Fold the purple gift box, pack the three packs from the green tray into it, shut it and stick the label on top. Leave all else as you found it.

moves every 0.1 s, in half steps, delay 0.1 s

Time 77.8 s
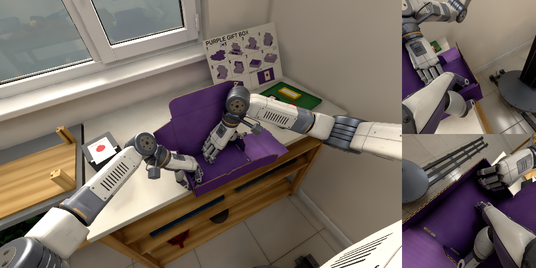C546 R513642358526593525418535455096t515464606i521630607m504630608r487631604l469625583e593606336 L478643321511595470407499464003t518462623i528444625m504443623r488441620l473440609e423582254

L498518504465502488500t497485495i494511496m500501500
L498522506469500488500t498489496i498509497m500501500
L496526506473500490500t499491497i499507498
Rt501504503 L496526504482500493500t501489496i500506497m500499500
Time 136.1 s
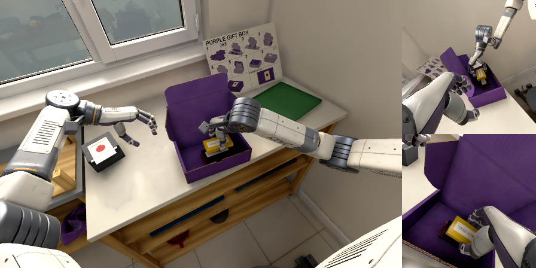C546 R502630356491599496466501594047t515516624i521578625m504577625r487576622l472574609e590616326 L444605345537593493416530455050t516486624i521421625m504421625r488420622l472418609e424568263

R502534502
R502518500
Rt500508499i500496500m500498500r500499500
Rt500501500i500499500m500499500r500499500
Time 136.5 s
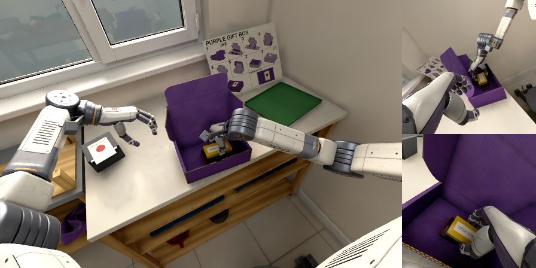C546 R501637356490599496466500594047t515516624i521578625m504577625r487576622l472574609e592619324 L444605345537593493416530455050t516486624i521421625m504421625r488420622l472418609e424568263

Rt500498500i500502500m500502500r500502500l500502500
Rt500496500i500504500m500504500r500504500l500505500
R500500500t500494500i500507500m500508500r500509500l500513500
Rm500505500
Rt500497500i500503500m500503500
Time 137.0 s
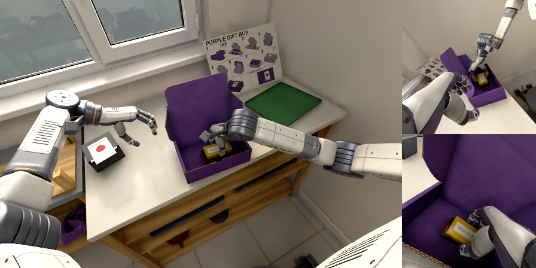C546 R501637356490599496466500594053t515512625i521581626m504580625r487579622l472577609e592619323 L445605345537593493416530455050t516486624i521421625m504421625r488420622l472418609e424568263

Rr500501500
R500486500
R502462498t500501500
R502440496
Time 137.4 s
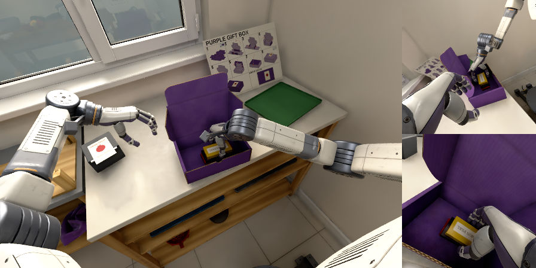C546 R502636356490599496466500594061t515508625i521585626m504584625r487585622l472587609e592619324 L445605345537593493416530455050t516486624i521421625m504421625r488420622l472418609e424568263

R504434494e485478523
R512436491500498500500
R525444485500496500500
R537454476500488502500
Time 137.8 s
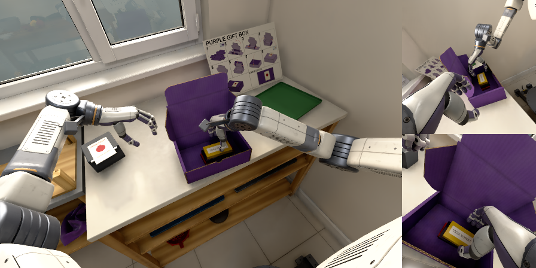C546 R502624355490599496465500594061t515509625i521585626m504584625r487585622l472587609e590615327 L444605345537593493416530455050t516486624i521421625m504421625r488420622l472418609e424568263

R548466469500474506500
R557476473500464508500t500505500i500496500m500495500r500495500l500495500
R561482480499460510500
R564486492499460510500i500496500
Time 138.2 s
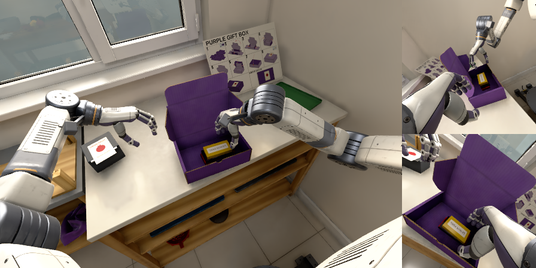C546 R511617350487599495452498588059t515510625i521584626m504584625r487584622l472586609e599615328 L444605345537593493416530455050t516486624i521421625m504421625r488420622l472418609e424568263

R566486502499462510500i500499500m500499500
R567488512500462508500t500507500i500496500m500498500
R565488518500460508500t500502500i500498500m500499500
R563488522501460510500t500499500
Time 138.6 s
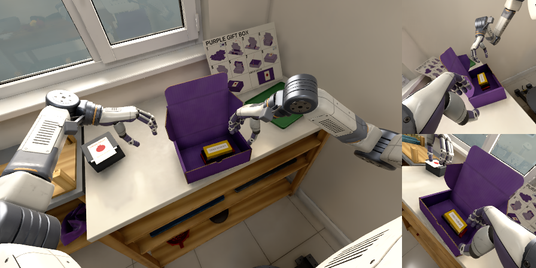C546 R524614349483598491431494572050t515515625i521580626m504580625r487580622l472582609e618613327 L444605345537593493416530455050t516486624i521421625m504421625r488420622l472418609e424568263

R562488525499462510500m500501500
R562490527499462510500
R562488529501460510500
R556488533501460510500
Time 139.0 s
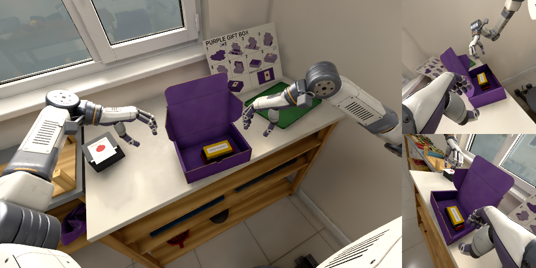C546 R536612354479597486415489551050t515514625i521579626m504579625r487580622l472582609e635607325 L445605345537593493416530455050t516486624i521421625m504421625r488420622l472418609e424568263

R548486541501462510500
R533486552501462510500
R516486561501460510500
R498488566500460508500
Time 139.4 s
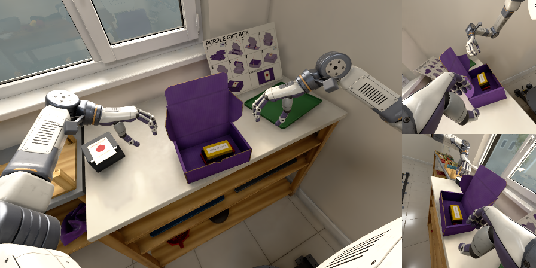C546 R546609361477595481405482527050t515514625i521579626m504580625r487580622l472582609e641602325 L445604345537593493416530455050t516486624i521421625m504421625r488420622l472418609e424568263

R488488567500460508500
R484488565500460508500
R482488565501460510500
R475490562501462510500
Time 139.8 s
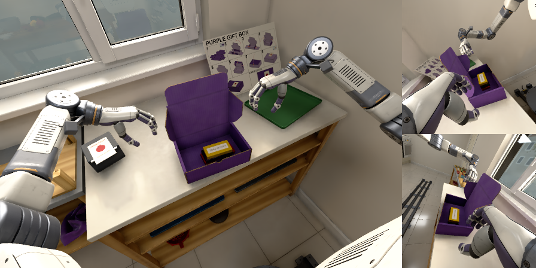C546 R545606374477594475403476500050t515514625i521579626m504580625r487580622l472582609e629599334 L444605345537593493416530455050t516486624i521421625m504421625r488420622l472418609e424568263

R467492556501462510500
R468496540502470506500
R481496519502484504500
hold
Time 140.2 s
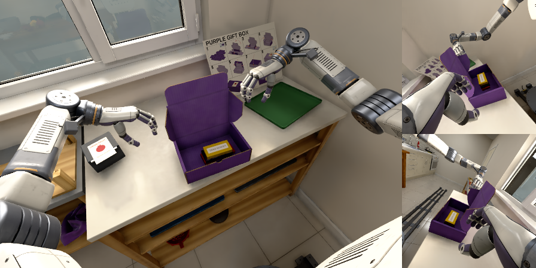C546 R539604385478592469408470476050t515514625i521579626m504580625r487580622l472582609e612593344 L444605345537593493416530455050t516486624i521421625m504421625r488420622l472418609e424568263

R502500500
hold
hold
hold
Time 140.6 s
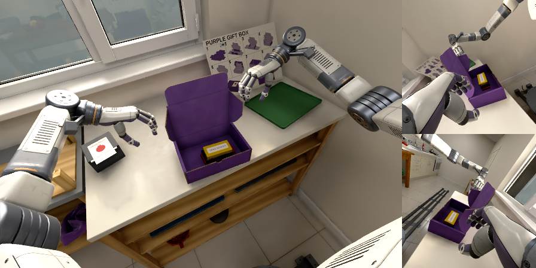C546 R539604385478593469408470474050t515514625i521579626m504580625r487580622l472582609e611592345 L445604345537593493416530455050t516486624i521421625m504421625r488420622l472418609e424568263

hold
R488496499496500498500 L509496524496506498500
R474492497490500495500 L521492549490510497500
R464490498488500495500 L530490568488514495500
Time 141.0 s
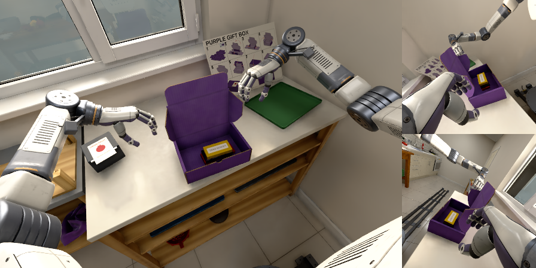C546 R538604385478593469408470474050t515514625i521579626m504580625r487580622l472582609e610592345 L444605345537593493416530456050t516486624i521421625m504421625r488420622l472418609e425568265

R462492496 L533492554
R461492490 L540492532500504500500
R467494484504500502500 L533494510506500504500
R477498481510500503500 L524498501508500504500
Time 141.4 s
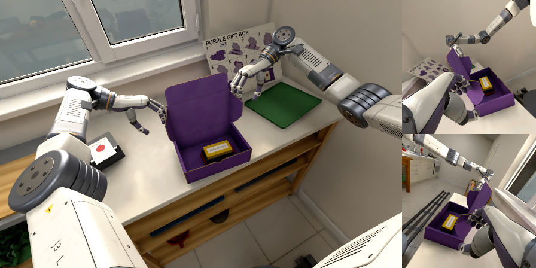C546 R531603384480591463408470476050t515514625i521579626m504580625r487580622l472582609e604590346 L452603357538591484413530460050t516486624i521421625m504421625r488420622l472418609e437565281

R487504481514500505500 L518504493512500505500
R497510478518500507500m500508501 L519510487518502507500m499493501e459512448
R501514474520498507500i500502500 L519512481521502509500m499491501e457512440
R502514472522498507500m500511502 L519514477521502509500i499499500m499489501e463514442
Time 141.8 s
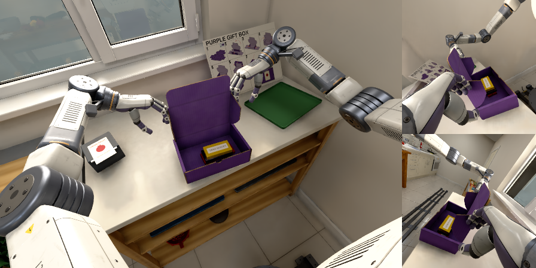C546 R528603382477593472408469474046t515514625i521578626m504572624r487580622l472582609e606593344 L454603356535593493413530462046t516486624i521422625m505428624r488420622l472418609e431567275

R502514472522498507500m500513502 L519514477521502509500m499488501e467512446
R503516474522498507500m499515502 L519516479521502509500m499486501
R503518476520498507500i499502499m499516501 L517518481521502509500i500499500m499485501
R501520476520498505500m499516501 L517518483521502509500m500484501
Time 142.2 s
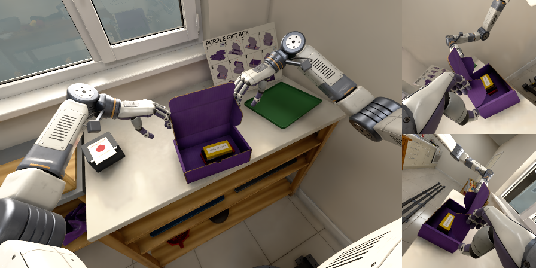C546 R530604377472595486410468470047t515514625i521579626m504573625r487580622l472582609e614599340 L456605351531595507411531467047t516486624i520421625m504427624r488420622l472418609e424569263

R501520476522500505500m499517501 L517520483521502509500m500484501
R499522476522498505500m499517501 L519522483521502511500m500483501
R499524476522498507500m500517501 L519522483521502511500m500482501
R501522478522498507500i500501501m500514501 L517520483521502509500m500484501
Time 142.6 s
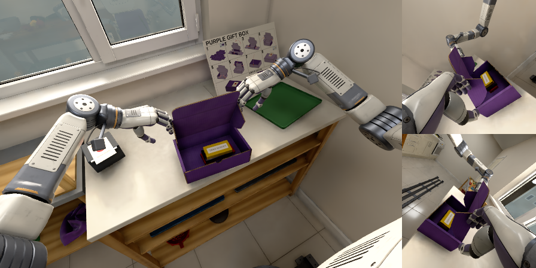C546 R531607374467594500412469465050t515514625i521579625m503579625r487580622l472582609e620603335 L457607348526594521410531471049t516486624i521421625m504423624r488420622l472418609e420572254

R503520478522500507500m500509501 L513520481521502509500m500491501
R503520480522500505500m500508501 L513520481521502509500m500492502
R503520480520498507500i501502500m500507501 L513520483521500509500m500493502
R503520482520498507500m500506501 L513522483521500509500i501497500m500494502
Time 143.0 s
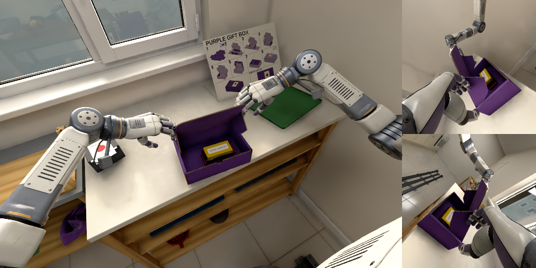C546 R532611371462592513413470461052t515514625i520578626m504584625r487580622l472582609e626607330 L458611345521592534408530476051t516486624i521422625m504416625r488420622l472418609e418575245

R503520482522500507500i501503500m500505501 L511522485521500509500
R503522482522500507500 L511522485521502509500m500495501
R503522482522500507500m500504501 L511522485521502509500i500496501m500496501e496506466
R503522484522498507500m500503501 L511524485521502509500m500496501e496504462
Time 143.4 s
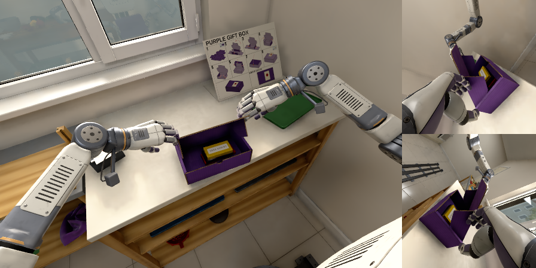C546 R533614368458587527415472456052t515514625i521578625m504583625r487580622l472582609e631611324 L459614342516587547406528480051t516486624i521422625m504417626r488420622l472418609e416577238

R501524484522498507500 L511524485523500509500m500497501
R501524486522500507500m501502501 L509526487521500509500m500498501
R501524486522500507500i500504500m501502501 L509526489521500509500m500498500
R501524488522500507500m501501501 L509526489521500509500i500496499m501499500
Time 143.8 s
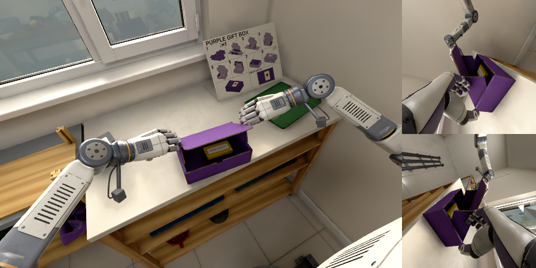C546 R534617365453580539416474452051t515514625i522578626m504582626r487580622l472582609e636613317 L460617340511579560405526484051t516486624i521422626m504418626r488420622l472418609e416579231

R501526488520500507500i499505500 L508526492523500509500
R501526490520500507500m500501500 L508526492523500509500m501499500
R501526490522500507500m500499500 L508526492521500509500i500494500m501500500
R501526490522500507500 L508526492521500509500
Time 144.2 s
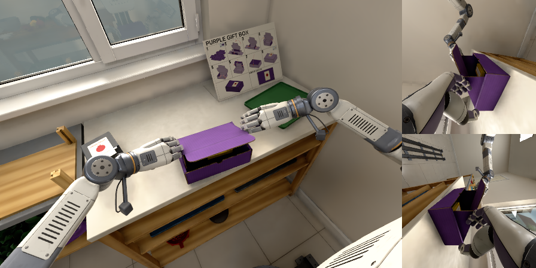C546 R534621364450571549417477448051t515514625i521578626m504582626r487580622l472582609e640616310 L461621338508570571403523488051t516486624i521423625m504418626r488420622l472418609e417582225

R500528492522500507500i499506500 L506528494521500509500i499493500m501501499
R500526492523500509500m501499500 L506528494521500509500
R500526494523502509500 L506528496521500509500i499493500m500502499
R500526494520502507500i499507500m501499499 L506526496520500507500
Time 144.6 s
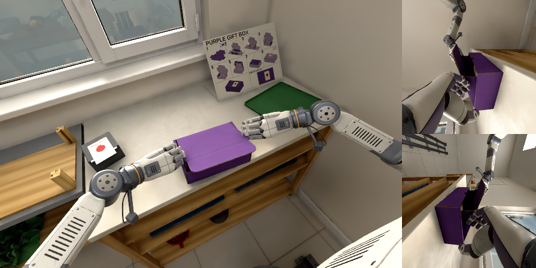C546 R535625363446560559419481445051t515514625i521578626m504581626r487580622l472582609e642619303 L461626337504560580402519491050t516486624i521422625m504419625r488420622l472418609e418587220

R500520496514500503500m501498499 L506520498516500505500i500493500
R500510498 L502510498i500493500
R516500505498500498500 L484502495496500500500
R539494516490502497500t500497500i501510499m501503500r500503500l500503500 L461498488488500497500m501501500e488474495
